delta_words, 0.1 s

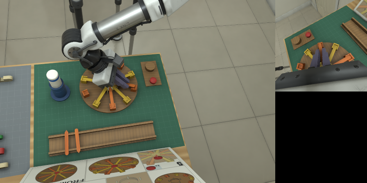R 37 652 341, 65 75 -9, -13 0 -99, 9. Camera 694, 11 90 43, 99 -12 0

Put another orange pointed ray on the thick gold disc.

R down 3 tipaway 0 close 3
